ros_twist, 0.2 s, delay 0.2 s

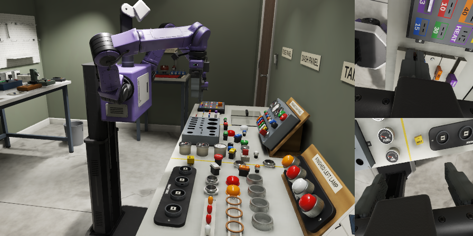R 431 -310 304, 0 0 -100, 0 -100 0, 94. L 383 466 90, 0 -1 -100, 100 0 0, 4. Base. Camera 535 -1384 520, -16 94 -29, 99 17 1

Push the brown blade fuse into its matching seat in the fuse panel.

right_twist: {linear: {x: 0.000, y: 0.000, z: 0.000}, angular: {x: 0.00, y: 0.00, z: 0.00}}
right_gripper: {position: 0.094}
left_twist: {linear: {x: 0.013, y: 0.220, z: -0.011}, angular: {x: 0.00, y: 0.00, z: 0.00}}
left_gripper: {position: 0.000}
cmd_vel: {linear: {x: 0.000, y: 0.000}, angular: {z: 0.00}}
